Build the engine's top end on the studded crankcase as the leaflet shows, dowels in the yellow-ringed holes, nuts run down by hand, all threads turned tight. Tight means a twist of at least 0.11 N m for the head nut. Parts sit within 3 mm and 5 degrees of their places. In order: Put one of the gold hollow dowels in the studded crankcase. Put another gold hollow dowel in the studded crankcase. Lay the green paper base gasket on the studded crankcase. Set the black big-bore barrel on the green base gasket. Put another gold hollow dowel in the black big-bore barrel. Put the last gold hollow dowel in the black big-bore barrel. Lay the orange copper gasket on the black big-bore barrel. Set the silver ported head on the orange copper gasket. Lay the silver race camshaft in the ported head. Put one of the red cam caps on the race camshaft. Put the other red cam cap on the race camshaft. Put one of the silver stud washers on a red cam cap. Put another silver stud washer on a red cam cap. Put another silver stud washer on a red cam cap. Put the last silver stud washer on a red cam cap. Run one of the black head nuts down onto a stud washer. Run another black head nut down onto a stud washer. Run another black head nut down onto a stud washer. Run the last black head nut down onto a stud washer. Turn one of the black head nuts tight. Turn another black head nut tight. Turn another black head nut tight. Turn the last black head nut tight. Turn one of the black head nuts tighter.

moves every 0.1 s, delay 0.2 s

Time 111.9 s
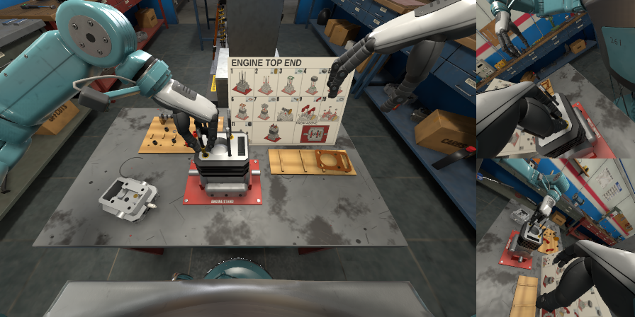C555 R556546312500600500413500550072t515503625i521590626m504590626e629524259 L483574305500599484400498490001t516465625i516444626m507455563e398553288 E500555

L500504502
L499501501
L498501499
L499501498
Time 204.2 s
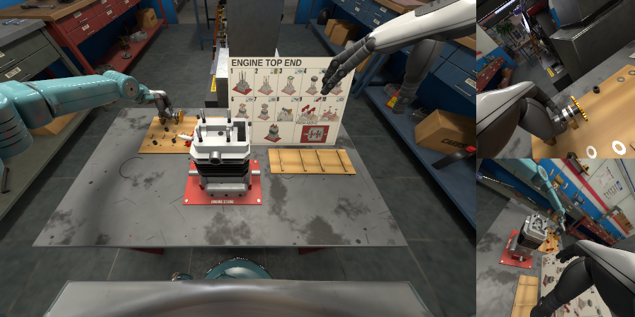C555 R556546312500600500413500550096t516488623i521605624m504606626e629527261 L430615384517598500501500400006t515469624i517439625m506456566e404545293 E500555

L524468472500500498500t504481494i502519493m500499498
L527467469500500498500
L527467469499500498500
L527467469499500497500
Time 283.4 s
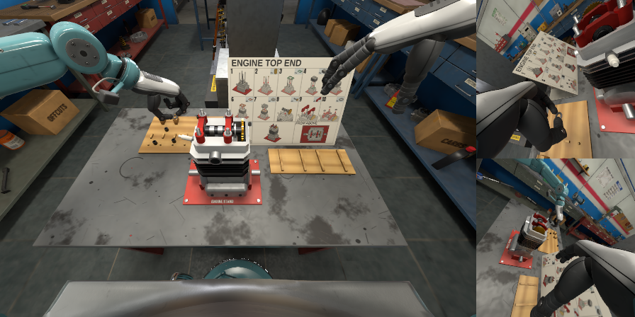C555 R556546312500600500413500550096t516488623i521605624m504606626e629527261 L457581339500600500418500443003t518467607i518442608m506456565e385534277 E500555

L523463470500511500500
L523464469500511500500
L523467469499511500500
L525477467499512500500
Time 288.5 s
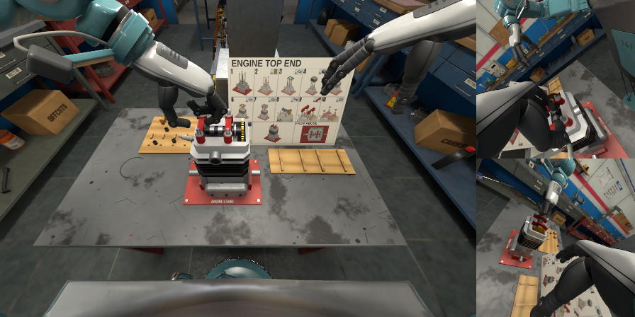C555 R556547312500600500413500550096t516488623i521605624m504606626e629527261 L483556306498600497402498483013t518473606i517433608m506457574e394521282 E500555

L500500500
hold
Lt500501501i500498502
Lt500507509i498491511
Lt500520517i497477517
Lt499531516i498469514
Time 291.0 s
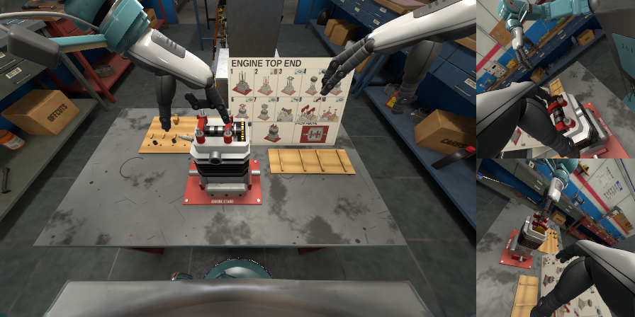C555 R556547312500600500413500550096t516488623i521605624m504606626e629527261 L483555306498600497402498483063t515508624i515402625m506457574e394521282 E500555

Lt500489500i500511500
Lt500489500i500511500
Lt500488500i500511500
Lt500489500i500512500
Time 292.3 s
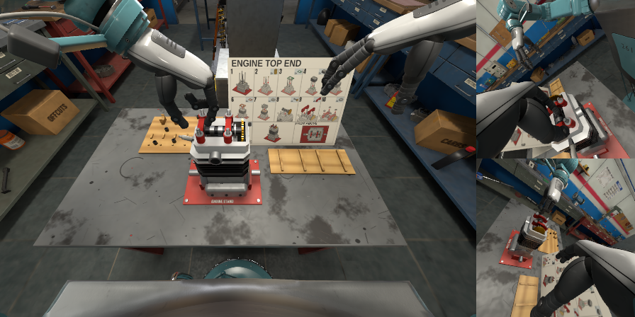C555 R556547312500600500413500550096t516488623i521605624m504606626e629527261 L483555306498600497402498483017t515477624i515434625m506457574e394521283 E500555

Li500498500m500500501
L495498506500499500500
L487495514500498500500
L479492523501497500500e492501494
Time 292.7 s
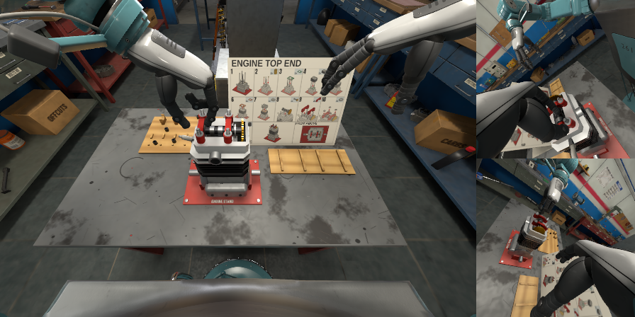C555 R556547312500600500413500550096t516488623i521605624m504606626e629527261 L483555306498600497402498483014t515474624i515434625m506456574e394521283 E500555

L472491530501496499500e491501493
L470501532501495499500e491506493
L472518530501495500500e490512494
L476531526500496500500
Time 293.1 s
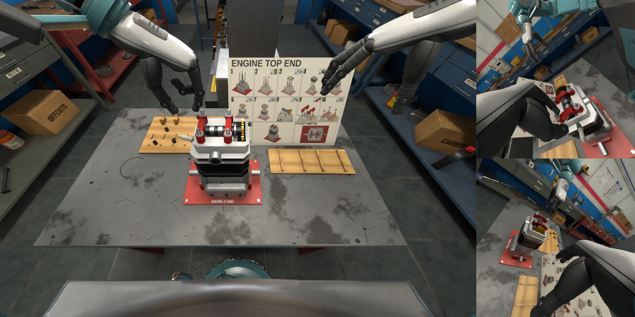C555 R556547312500600500413500550096t516488623i521605624m504606626e629527261 L473552317499600497403499478014t515474624i516434625m506456574e390523279 E500555

L479537524501497500500
L480540522501497500500
L480541521501497500500
L480541521501497500500
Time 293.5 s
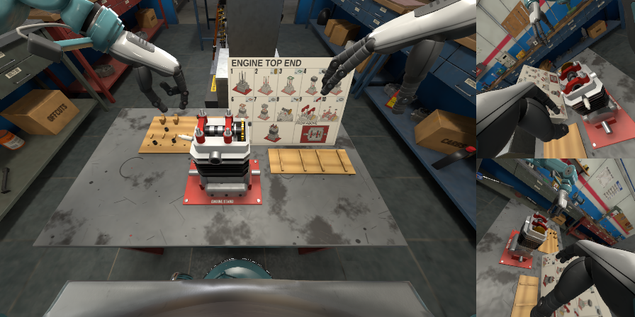C555 R556546312500600500413500550096t516488623i521605624m504606626e629527261 L463566328500600498404499472014t515474624i516434625m506456574e386531278 E500555

L480540521501497500500e498513499
L480540522501497500500
L480540522501497500500
L481542521501497501500
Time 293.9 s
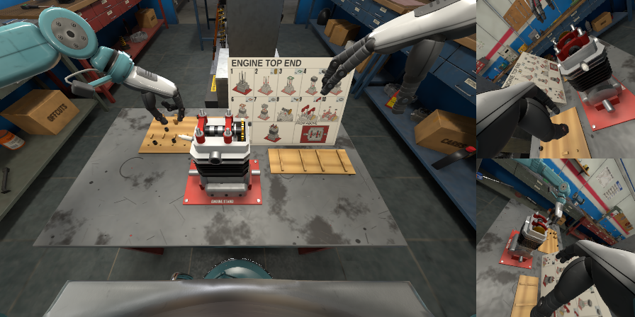C555 R556547312500600500413500550096t516488623i521605624m504606626e629527261 L454584338500600499405500468014t515474624i516434625m506456574e386538278 E500555

L481541521501497501500
L481539521501497500500
L481539521501497500500
L482535519501497500500
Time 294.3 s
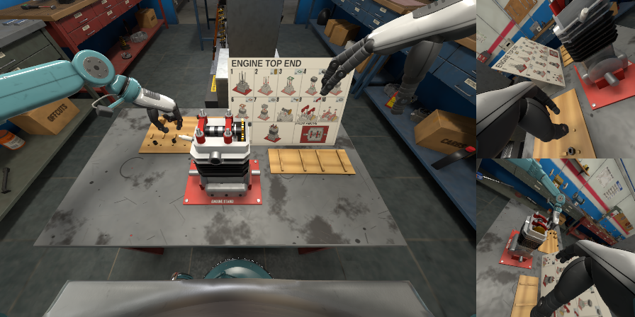C555 R556547312500600500413500550096t516488623i521605624m504606626e629527261 L445602347500600499407500464014t515474624i516434625m506456574e388547280 E500555

L486528515501498500500e508511506
L491518509501498500500
L497507504
hold
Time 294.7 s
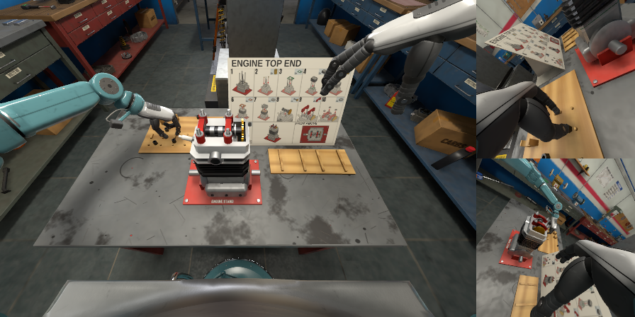C555 R556547312500600500413500550096t516488623i521605624m504606626e629527261 L438615354500600500408500461014t515474624i516434625m506456574e391553283 E500555

hold
hold
L500501500
L499507500500501500500
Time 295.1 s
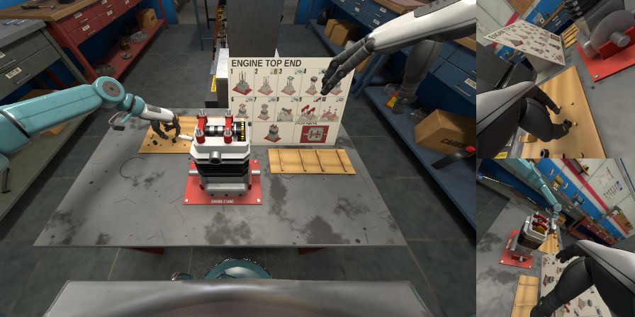C555 R556546312500600500413500550096t516488623i521605624m504606626e629527261 L438616355500600500408500460014t515474624i516434625m506456574e391553283 E500555

L499514501499501501500
L500515501
L501512500
L500507500
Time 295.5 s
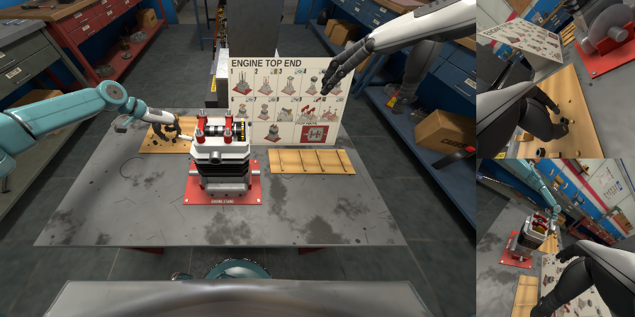C555 R556547312500600500413500550096t516488623i521605624m504606626e629527261 L438620355500600499408499461014t515474624i516434625m506456574e392554283 E500555

hold
hold
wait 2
L500500500t500495500i500504500
hold
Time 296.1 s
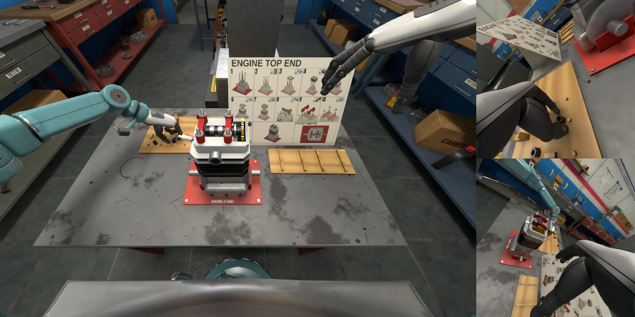C555 R556547312500600500413500550096t516488623i521605624m504606626e629527261 L438623355499600499408499461014t515474624i516434625m506456574e393556284 E500555

Lt500495500i500504500
Lt500495500i500504500
Lt500495500i500504500
Li500504500
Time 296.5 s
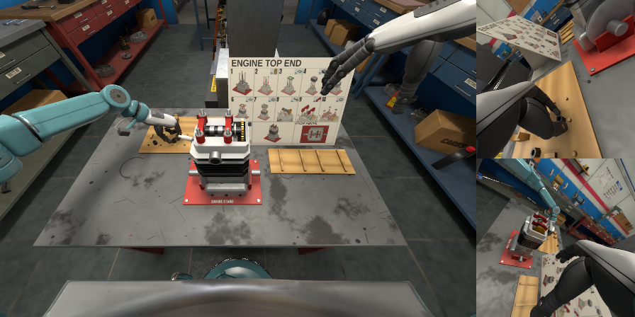C555 R556547312500600500413500550096t516488623i521605624m504606626e629527261 L438623355499600500408499461006t515468625i516438625m506457574e393556284 E500555

Lt499500500
Lt500496499i501504499m500500499
Lt500492497i501507497m500500497
Lt501488496i501509496
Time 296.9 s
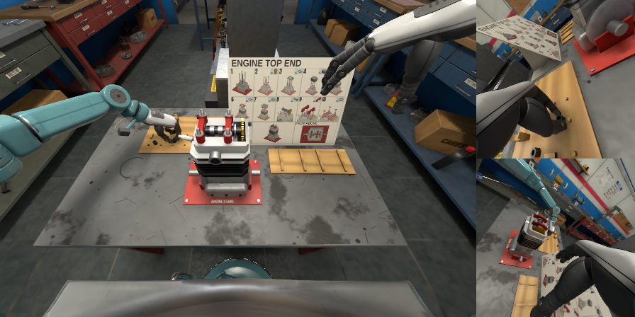C555 R556547312500600500413500550096t516488623i521605624m504606626e629527261 L438623355500600500408499461003t515467625i516440626m506456574e393556284 E500555

Li501509497m500500497
Lm500500497
Li502510497m500500497
Lm500500497
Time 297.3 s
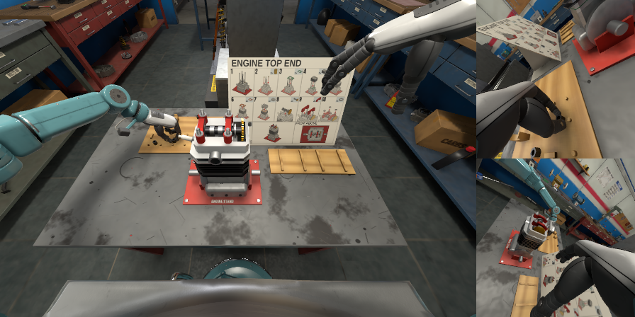C555 R556547312500600500413500550096t516488623i521605624m504606626e629527261 L438623355499600499408499461001t515465624i516440625m507456571e393556284 E500555

hold
L500497500m500500497
L500491500
L505483497
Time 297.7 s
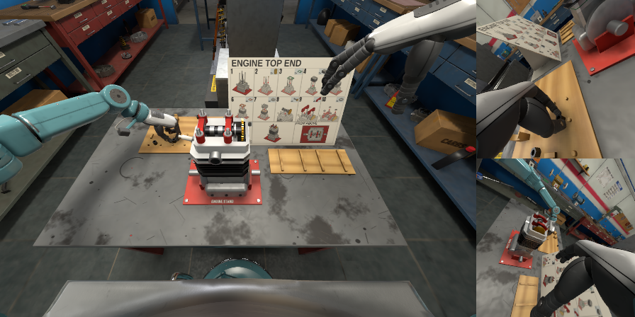C555 R556547312500600500413500550096t516488623i521605624m504606626e629527261 L438622355499600499408499461001t515465624i516441625m507456568e393556284 E500555

L512476492m500500497
L519471488500499500500
L524465486500498500500e492479496
L527462484m500499498e494477497
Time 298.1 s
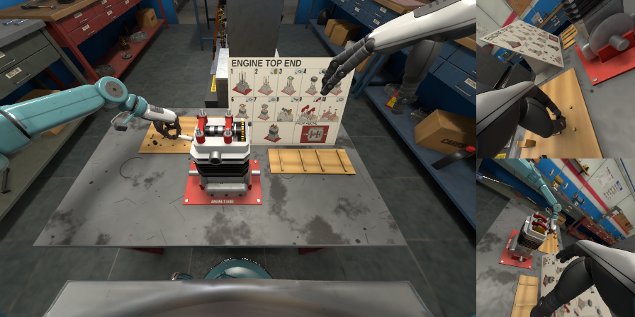C555 R556547312500600500413500550096t516488623i521605624m504606626e629527261 L441614353499600500408499461001t515465624i516441625m507456565e391553283 E500555

L528461483500499499500e496478498
L528461483499498499500
L528461483499498500500
L528461483500499500500
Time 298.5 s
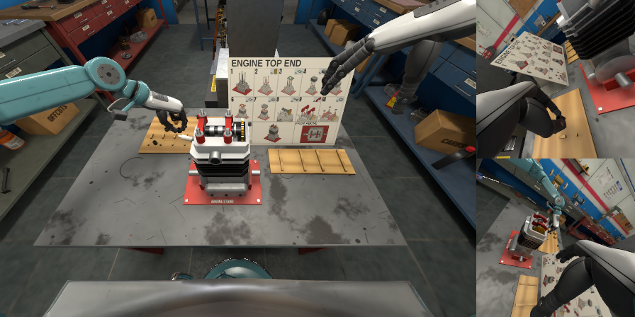C555 R556547312500600500413500550096t516488623i521605624m504606626e629527261 L453598346500600500409500458002t515465624i516441625m507455563e388543281 E500555

L528461483500499500500t502491498
L528461483500498500500
L528462484e508477504
L528462484499499499500
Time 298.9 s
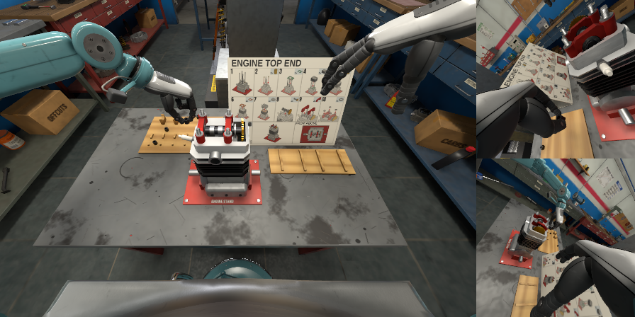C555 R556546312500600500413500550096t516488623i521605624m504606626e629527261 L467579338499600500411499455002t516465624i516441625m507455562e390533282 E500555

L527461483499498499500
L527461483
L528461483500499500500
L531469482500498500500e520475506
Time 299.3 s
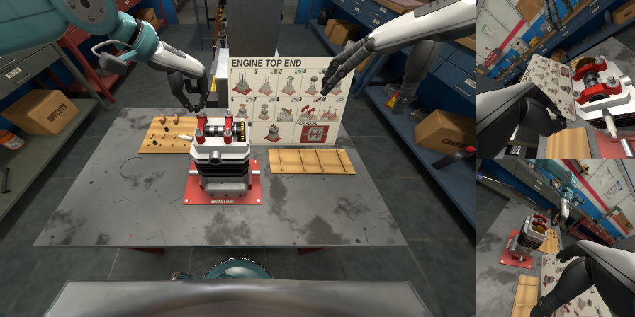C555 R556546312500600500413500550096t516488623i521605624m504606626e629527261 L479562331500600500412500453002t516465624i516441625m507455562e395523285 E500555

L534483479500498500500e521477506
L533495480500498500500
L527501484
L517503490
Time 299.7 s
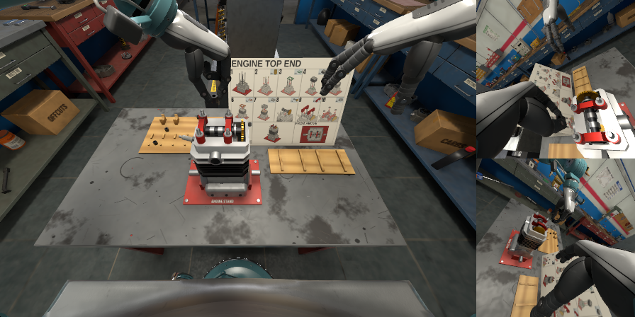C555 R556547312500600500413500550096t516488623i521605624m504606626e629527261 L491554323499600500413499451002t516465624i516441625m507455562e402516287 E500555

L507501496
L501500499
hold
hold
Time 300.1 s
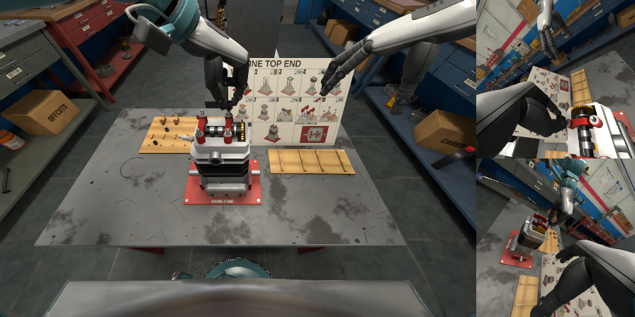C555 R556547312500600500413500550096t516488623i521605624m504606626e629527261 L497554320499600500413499450002t516465624i516441625m507455562e407514289 E500555

L500500500
hold
L500500500500499500500
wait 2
L500502500
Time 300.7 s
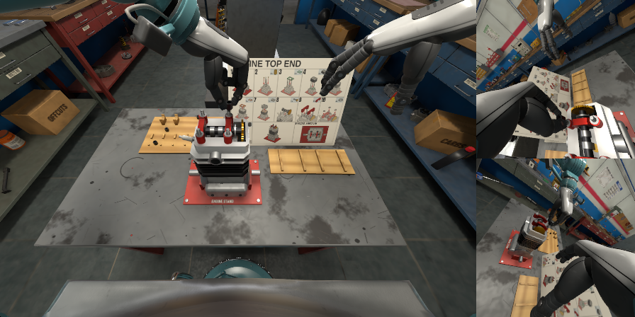C555 R556547312500600500413500550096t516488623i521605624m504606626e629527261 L497554320500600500414500450002t516465624i516441625m507455562e407514289 E500555

L499504500
L499504500
L499504501
L500504501
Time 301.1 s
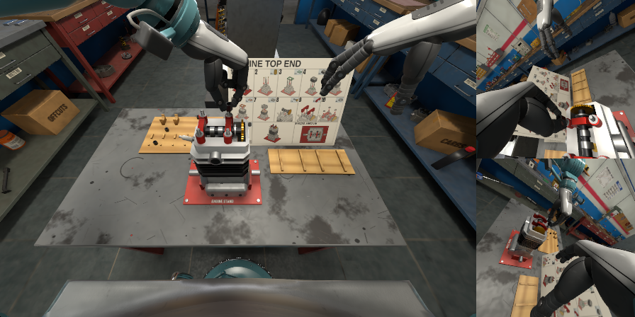C555 R556547312500600500413500550096t516488623i521605624m504606626e629527261 L497556320500600500414500450002t516465624i516441625m507455562e406514289 E500555

L500504500
L500503500
L500503500500504500500
L500502500500521500500
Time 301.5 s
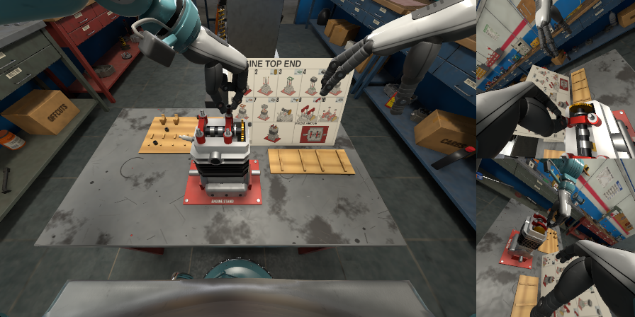C555 R556547312500600500413500550096t516488623i521605624m504606626e629527261 L497557320500600500414500450002t516465624i516441625m507455562e406515289 E500555

L500501500500538500500
L501501500500547500500
L501501500500549500500e523521517
L501501500500549500500
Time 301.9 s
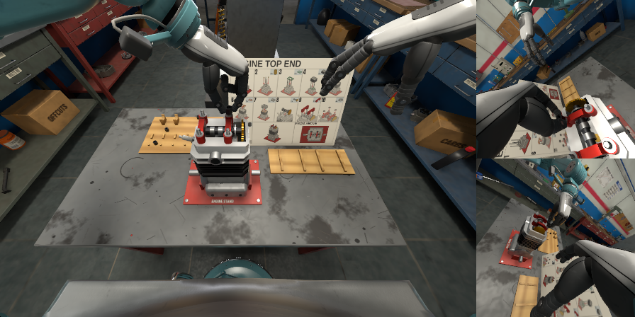C555 R556547312500600500413500550096t516488623i521605624m504606626e629527261 L497558320500600500401500485002t516465624i516441625m507455562e407521292 E500555

L501501500500546500500
L501501499499529500500
L501501499500511500500
hold
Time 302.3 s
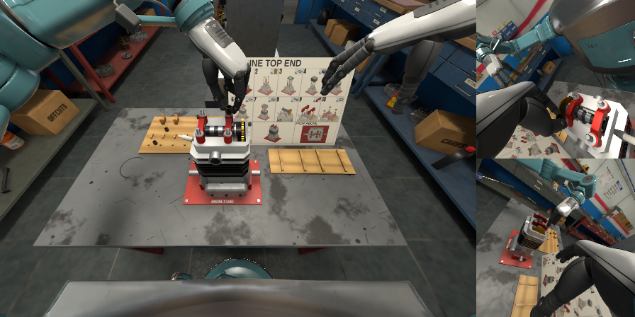C555 R556547312500600500413500550096t516488623i521605624m504606626e629527261 L497557320501600500414501551002t517465625i516441625m507455562e419528299 E500555

L501501499500500501500
hold
Lt500492497i500506498
Lt500497499i500502499
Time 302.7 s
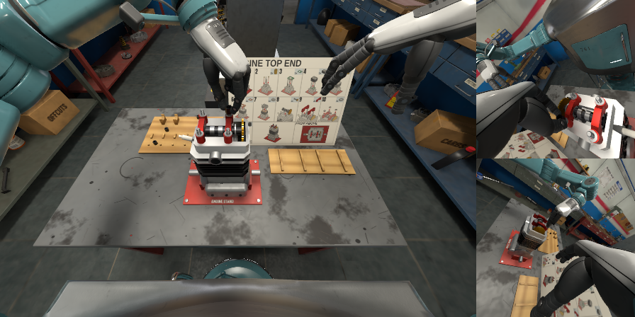C555 R556547312500600500413500550096t516488623i521605624m504606626e629527261 L497557320500600500416500555003t517466625i516442625m507455562e422529300 E500555

Lt500501500i500499500
Li500498500
L500500500t500501500i500498500
Lt500502500i500497500
hold
Lt500502500i500499500
L501500501500499500500i500499500m500500502
L503500507500492500500t499501499m500503504
L504499512500485500500i499499500m500500506e496494498
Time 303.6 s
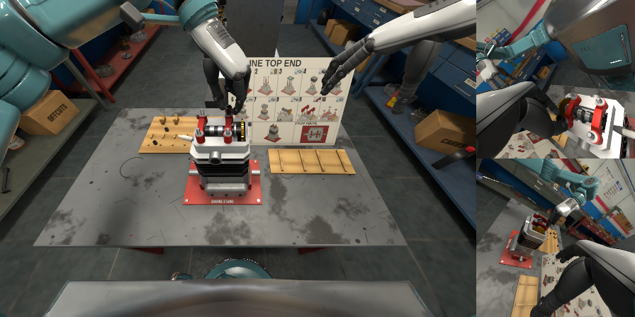C555 R556547312500600500413500550096t516488623i521605624m504606626e629527261 L497557319500600500416500554008t516470625i516438625m507455562e422529300 E500555

L497499512500481500500m500502506
L490499505500481500500t499500500m499499507
L488500488501481500500
L492500473501481500500i500499500
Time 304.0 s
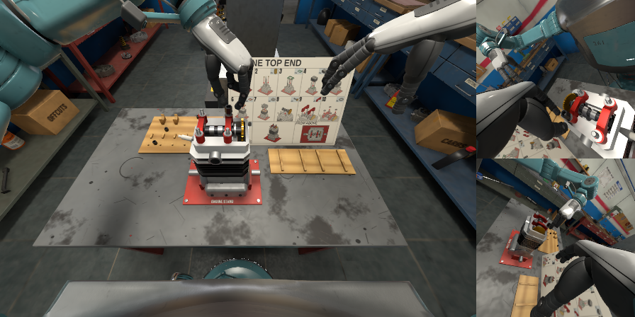C555 R556546312500600500413500550096t516488623i521605624m504606626e629527261 L497557324500600499406500534009t516471624i515437625m507457569e417527298 E500555

L507500476500481500500m500500502
L519500492499481500500i501504500e502485497
L515500515499482500500
L502500528500482500500i500501500m500500501
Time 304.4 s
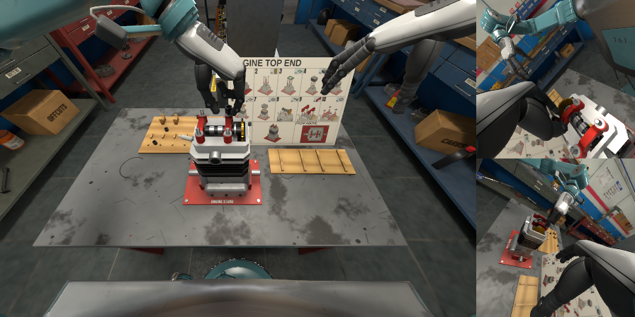C555 R556546312500600500413500550096t516488623i521605624m504606626e629527261 L496557316500600500400500510010t515471624i515435625m506456573e409525294 E500555

L486500521501481499500
L479500505501481499500t493494499
L489500482500481500500t498497499
L505500471500481500500t500499500
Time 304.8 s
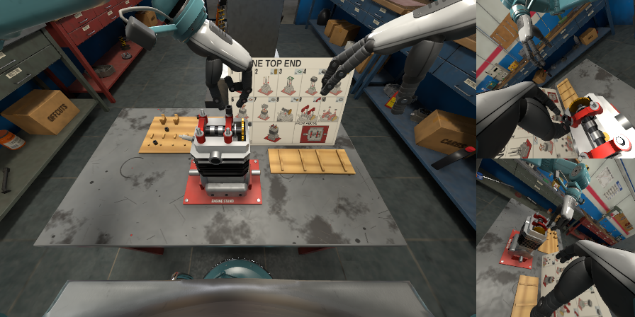C555 R556547312500600500413500550096t516488623i521605624m504606626e629527261 L497557323500600500402500481011t516473625i516436625m506457574e409521293 E500555

L518501483500481500500e509479497
L521500504500481500500i501505499e520480503
L506500520500481500500e512487501
L486501525500481500500
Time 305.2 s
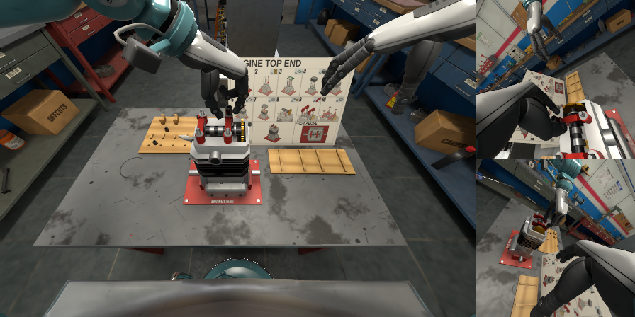C555 R556547312500600500413500550096t516488623i521605624m504606626e629527261 L499557317500600500413500451009t515470624i515435625m506457574e408513289 E500555

L476500511500481500500
L480500493500481500500t494495499
L501500479500482500500t498498499
L520499479501481500500t500499500
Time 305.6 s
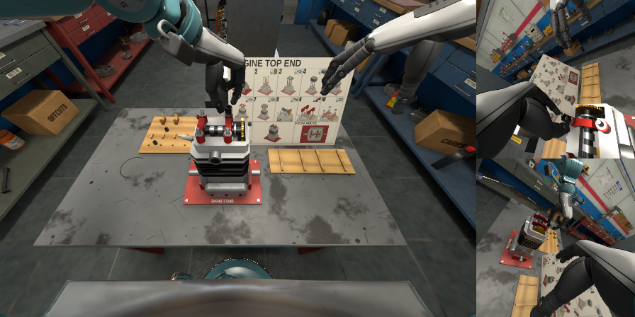C555 R556547312500600500413500550096t516488623i521605624m504606626e629527261 L494557322500600499430500428010t516471625i516436625m506457574e406509286 E500555

L525500495500481500500i500502500
L516501513499481500500i500506499e530487506
L493500520499481500500i500501500
L474500514500482500500
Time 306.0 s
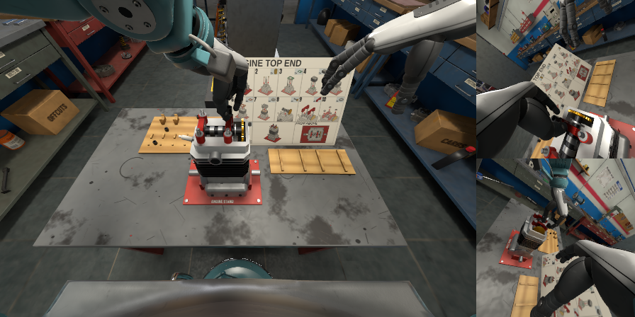C555 R556547312500600500413500550096t516488623i521605624m504606626e629527261 L500557318500600500453500412009t515470624i515436625m506457574e416502288 E500555

L475500496501481500500
L488501483501481500500t495495499
L513500483500481501500t499498499
L529500492500483501500e546484504
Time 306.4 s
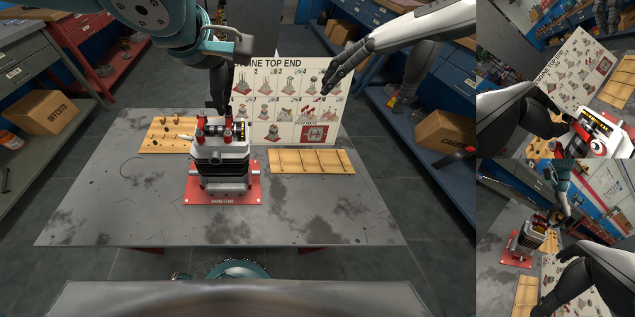C555 R556546312500600500413500550096t516488623i521605624m504606626e629527261 L494557321501600500477500403010t516472625i516436625m506457574e415501286 E500555

L524500508500490500500
L507500518t500501500i500506499
L484500515i500502500
L471501504499500500500
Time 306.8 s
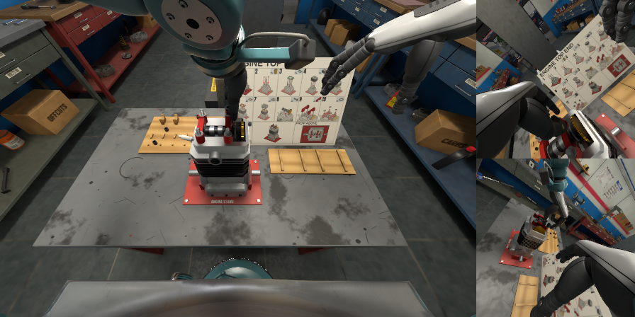C555 R556546312500600500413500550096t516488623i521605624m504606626e629527261 L500557318500600501500501400009t515469624i515435626m506457574e428495286 E500555

L477501490
L492500482t496495499e494494493
L515500485t499498500e515491498
L529500495
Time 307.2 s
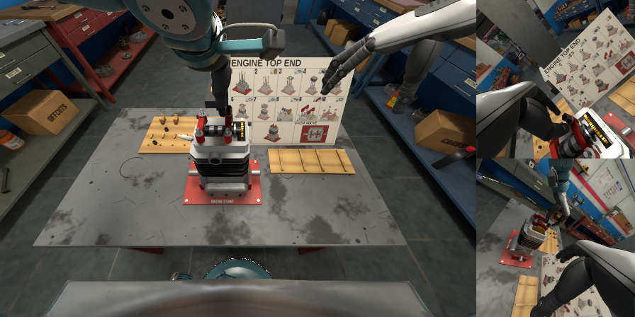C555 R556546312500600500413500550096t516488623i521605624m504606626e629527261 L493557319501600500500500400010t515471624i515437626m506457574e421496285 E500555

L524501510
L508501518
L485500515
L471500504
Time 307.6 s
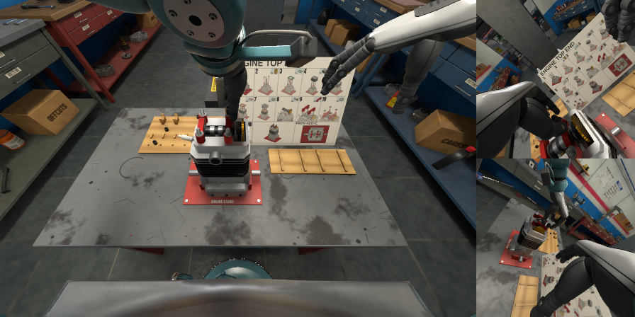C555 R556546312500600500413500550096t516488623i521605624m504606626e629527261 L501557320500600500500500400009t515470624i515436626m506457574e428496287 E500555

L477500490
L492500482501500500500e493494493
L515500485e515492499
L529500495e529495505
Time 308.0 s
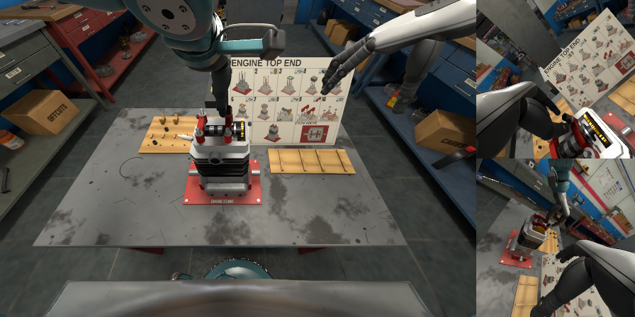C555 R556546312500600500413500550096t516488623i521605624m504606626e629527261 L493557320501600500500500400010t516471625i515436626m506457574e421497286 E500555

L523500510e522501507
L508501518e507504505
L485500515
L471501504
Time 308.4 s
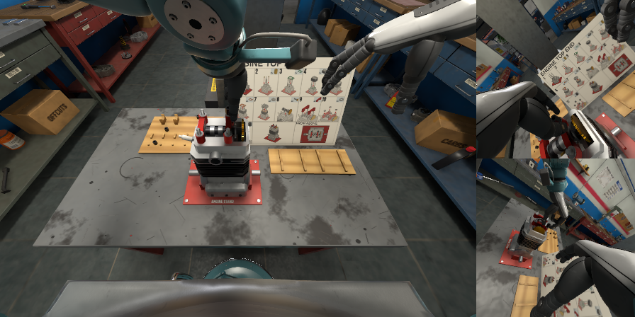C555 R556547312500600500413500550096t516488623i521605624m504606626e629527261 L501557320500600500500500400009t515470625i515436626m506457574e428496287 E500555

L477500490
L493500482
L515500485
L529500495
